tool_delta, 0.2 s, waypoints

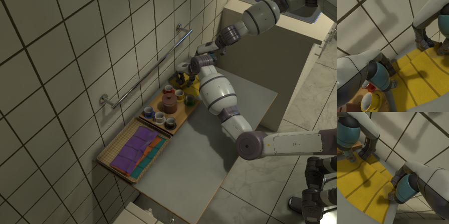R 171 1242 1338, 0 100 0, -91 0 42, 19, tips 21 38 153, 30 78 155, 6 78 155. L 61 1243 1203, 0 100 1, 72 1 -70, 21, tips 21 -38 153, 30 -79 154, 6 -79 154. Base. Camera 1278, -2 78 63, 100 2 0

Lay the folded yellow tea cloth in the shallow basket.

R500499508500500500513t500493500i500507500m500507500 L501500508500500500513t500507500i500494500m500493500 B500500500
